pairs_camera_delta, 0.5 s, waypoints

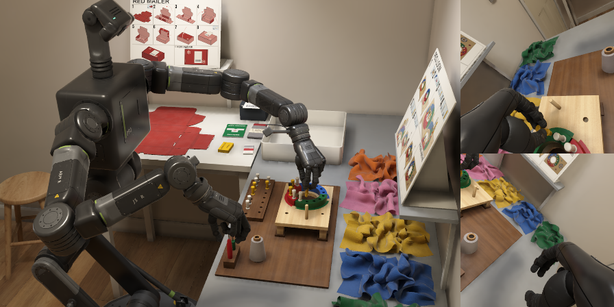R -4 208 1403, 5 89 46, 100 -2 -7, 30, tips 15 24 124, 23 69 126, 6 69 125, -10 40 66, -21 39 59. L 237 97 1738, 6 90 44, -42 -38 83, 2, tips 16 -37 123, 23 -51 125, 7 -57 125, -10 -42 56, -22 -41 51. Base. Camera 1039, -5 -89 -46

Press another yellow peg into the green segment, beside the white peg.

R: position x=+0 y=+1 z=+0 rotation rx=+0.2 ry=-0.5 rz=-0.5 grip=-1 thumb thumb_x=+0 thumb_y=+0 thumb_z=+0 middle middle_x=+0 middle_y=-1 middle_z=+0 ring ring_x=+0 ring_y=+0 ring_z=+0 little little_x=-1 little_y=+0 little_z=+0 | L: position x=+0 y=+0 z=+0 rotation rx=-0.3 ry=-0.1 rz=-0.3 grip=-2 thumb thumb_x=+0 thumb_y=-13 thumb_z=-5 index index_x=-1 index_y=+5 index_z=-2 middle middle_x=-1 middle_y=+9 middle_z=-4 ring ring_x=+0 ring_y=-1 ring_z=-1 little little_x=+0 little_y=-1 little_z=+0 | base forward=+0 left=+1 turn_left=+0.0
